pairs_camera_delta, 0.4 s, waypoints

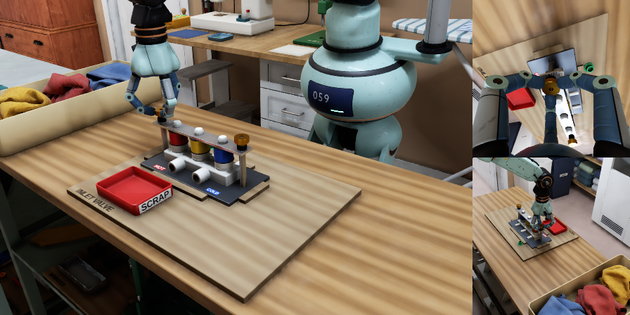R -153 -88 877, 4 89 46, 100 -6 2, 21, tips 0 -19 132, 16 9 132, -16 8 132. Base. Camera 436, -4 -88 -46

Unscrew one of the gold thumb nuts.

position x=+0 y=-1 z=+0 rotation rx=-1.0 ry=-21.4 rz=-11.3 grip=+2 thumb thumb_x=+0 thumb_y=-2 thumb_z=+0 index index_x=+2 index_y=+1 index_z=+0 middle middle_x=-2 middle_y=+1 middle_z=+0 | base forward=+0 left=+0 turn_left=+0.0
